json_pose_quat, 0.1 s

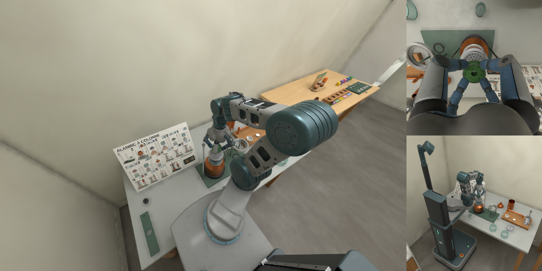R 343 -160 261, 0 0 -100, 71 70 0, 42, tips 0 -30 156, 30 0 156, 0 31 156, -31 0 156. Base. Camera 8 123 837, 57 -34 -75, -51 -86 0
{"arm": {"position": [0.343, -0.160, 0.261], "rotation": [0.001, 0.388, 0.922, 0.000], "gripper": 0.042, "thumb": [0.000, -0.030, 0.156], "index": [0.030, 0.000, 0.156], "middle": [0.000, 0.031, 0.156], "ring": [-0.031, 0.000, 0.156]}, "base": [0.000, 0.000, 0.000]}

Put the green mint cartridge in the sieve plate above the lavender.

{"arm": {"position": [0.343, -0.161, 0.257], "rotation": [0.001, 0.386, 0.923, 0.000], "gripper": 0.027, "thumb": [0.000, -0.009, 0.146], "index": [-0.003, 0.000, 0.138], "middle": [0.000, -0.002, 0.138], "ring": [0.002, 0.000, 0.138]}}
